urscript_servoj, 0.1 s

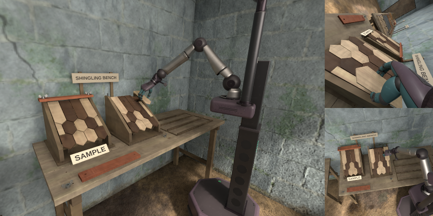R joints -9 44 9 85 -128 -24 62, 655 230 1031, 42 -8 -91, 18 98 0, 53, tips 15 13 124, 24 80 125, 6 81 125, -11 43 55, -22 42 51. Torso joints 770. Base. Camera -170 1168 1264, 55 -80 -25, -82 -57 4
servoj([-0.1549, 0.7595, 0.1492, 1.4758, -2.2418, -0.4238, 1.0862])
rq_move(115)
set_thumb([0.015, 0.013, 0.124])
set_index([0.024, 0.080, 0.125])
set_middle([0.006, 0.081, 0.125])
set_ring([-0.011, 0.043, 0.055])
set_little([-0.022, 0.042, 0.051])
set_torso([0.770])
set_base([0.000, 0.000, 0.0000])

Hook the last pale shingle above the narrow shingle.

servoj([-0.1657, 0.8276, 0.1509, 1.3952, -2.2659, -0.4202, 1.1083])
rq_move(153)
set_thumb([0.016, 0.031, 0.122])
set_index([0.023, 0.071, 0.124])
set_middle([0.006, 0.072, 0.123])
set_ring([-0.011, 0.044, 0.055])
set_little([-0.021, 0.041, 0.052])
